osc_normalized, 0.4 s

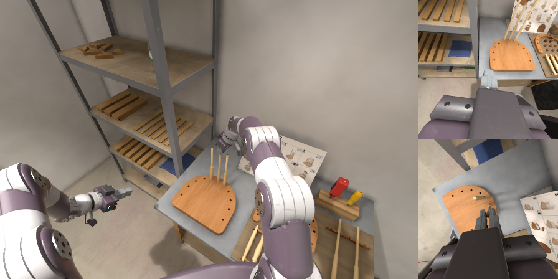R 642 -216 1088, 29 18 -94, 53 -85 0, 10. L 511 224 1074, 50 -65 -57, -81 -59 -3, 0. Base. Camera 25 -17 1777, 71 -16 -69, -22 -98 0

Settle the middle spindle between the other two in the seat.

[-0.003, 0.017, 0.000, 0.000, 0.000, 0.000, 1.00, 0.000, 0.000, 0.000, 0.000, 0.000, 0.000, 0.99, 0.000, 0.000, 0.000]
